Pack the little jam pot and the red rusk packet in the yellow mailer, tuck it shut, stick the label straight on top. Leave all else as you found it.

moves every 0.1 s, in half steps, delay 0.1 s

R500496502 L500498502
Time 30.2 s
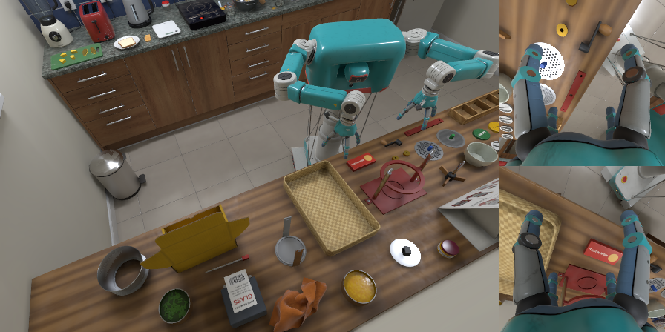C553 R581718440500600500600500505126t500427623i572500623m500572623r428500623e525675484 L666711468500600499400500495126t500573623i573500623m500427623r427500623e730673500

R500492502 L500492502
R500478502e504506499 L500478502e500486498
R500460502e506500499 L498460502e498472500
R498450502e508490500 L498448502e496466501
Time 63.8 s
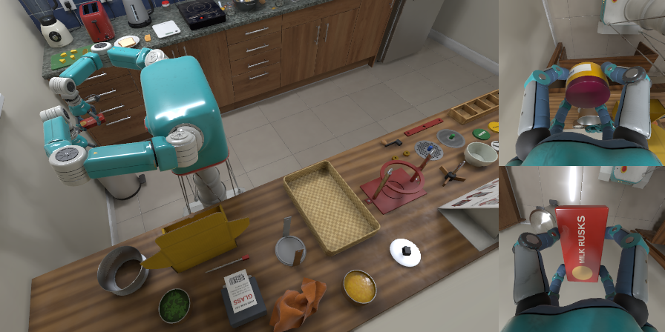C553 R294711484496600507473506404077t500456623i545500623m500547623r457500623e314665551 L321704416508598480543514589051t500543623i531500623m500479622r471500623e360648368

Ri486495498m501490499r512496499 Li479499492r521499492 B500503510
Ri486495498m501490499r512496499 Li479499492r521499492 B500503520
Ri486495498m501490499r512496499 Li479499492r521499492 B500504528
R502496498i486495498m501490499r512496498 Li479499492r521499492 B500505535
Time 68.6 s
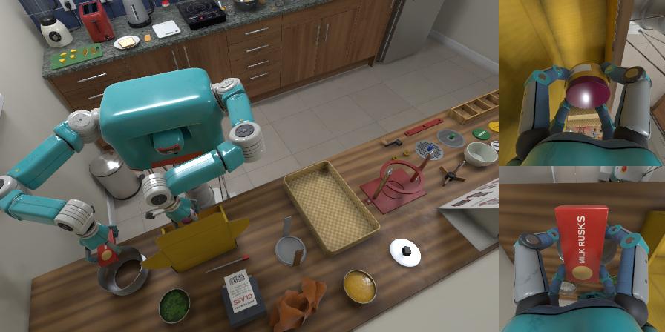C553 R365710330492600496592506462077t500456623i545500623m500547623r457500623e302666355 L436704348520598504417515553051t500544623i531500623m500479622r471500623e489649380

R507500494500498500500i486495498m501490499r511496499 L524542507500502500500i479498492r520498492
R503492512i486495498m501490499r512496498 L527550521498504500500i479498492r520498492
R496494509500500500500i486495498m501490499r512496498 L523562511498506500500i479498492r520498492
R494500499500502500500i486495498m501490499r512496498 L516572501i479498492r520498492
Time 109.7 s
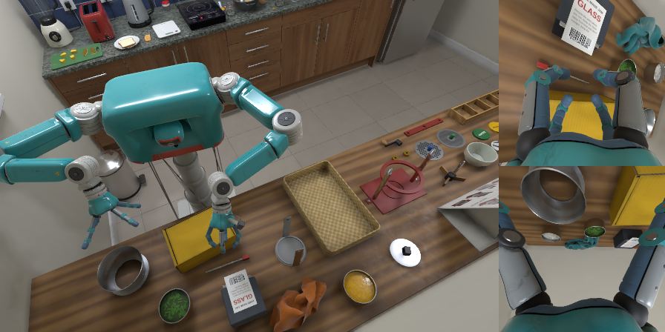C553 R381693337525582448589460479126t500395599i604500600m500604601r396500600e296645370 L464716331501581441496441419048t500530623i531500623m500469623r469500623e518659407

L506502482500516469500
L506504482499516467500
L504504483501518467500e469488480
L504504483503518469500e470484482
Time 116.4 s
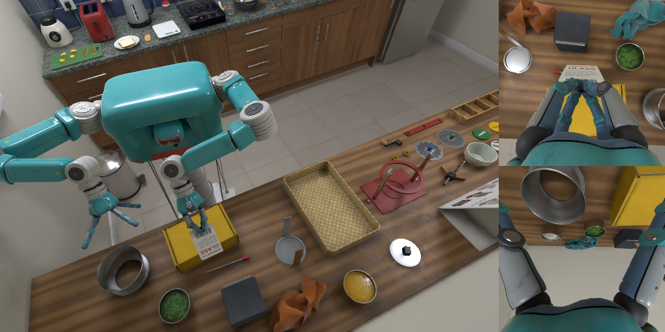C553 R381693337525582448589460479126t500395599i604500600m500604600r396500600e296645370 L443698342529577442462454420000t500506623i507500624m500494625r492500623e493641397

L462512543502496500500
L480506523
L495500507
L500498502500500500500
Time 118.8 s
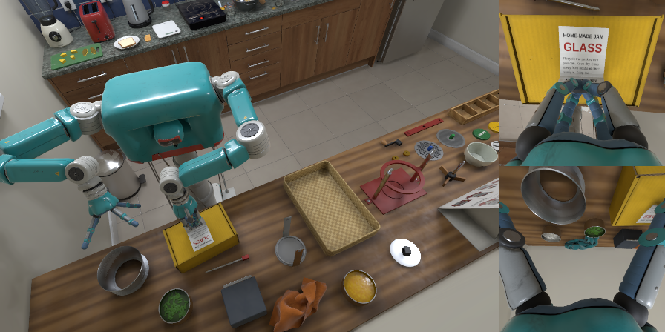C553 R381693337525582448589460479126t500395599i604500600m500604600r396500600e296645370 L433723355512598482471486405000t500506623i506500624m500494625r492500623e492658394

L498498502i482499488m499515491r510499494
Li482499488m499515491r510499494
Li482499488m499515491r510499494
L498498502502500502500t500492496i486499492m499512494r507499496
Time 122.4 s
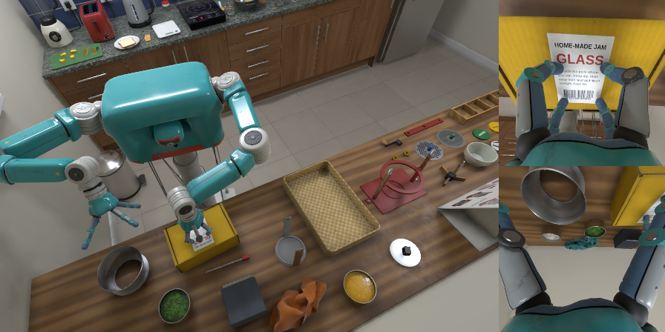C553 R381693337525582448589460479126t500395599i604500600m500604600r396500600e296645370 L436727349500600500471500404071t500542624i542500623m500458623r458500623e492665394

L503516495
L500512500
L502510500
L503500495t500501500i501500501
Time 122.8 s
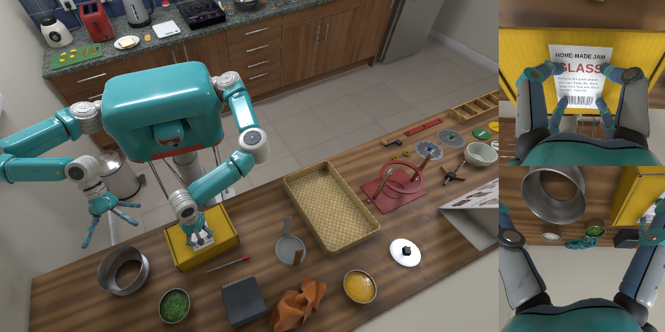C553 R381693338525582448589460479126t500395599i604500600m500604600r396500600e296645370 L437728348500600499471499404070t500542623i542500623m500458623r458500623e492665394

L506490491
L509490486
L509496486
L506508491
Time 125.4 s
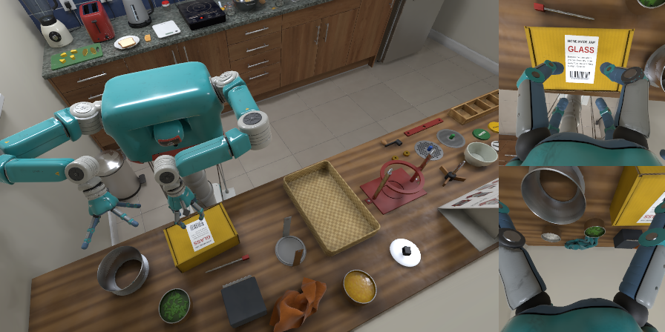C553 R381693337525582448589460479126t500395599i604500600m500604600r396500600e296645370 L434705354511597480470484406071t500542623i542500624m500458623r458500623e493648395

done
